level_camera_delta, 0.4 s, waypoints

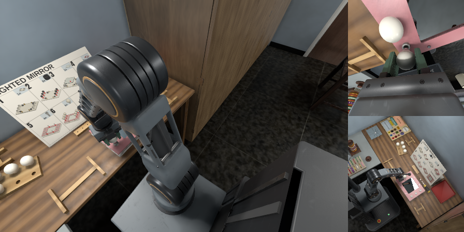R -261 580 326, 0 100 0, 78 0 63, 40. Base. Head -55 53. Camera 1454, 0 80 61, 100 0 0

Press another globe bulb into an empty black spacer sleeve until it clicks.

R499508500500500500494 E500500
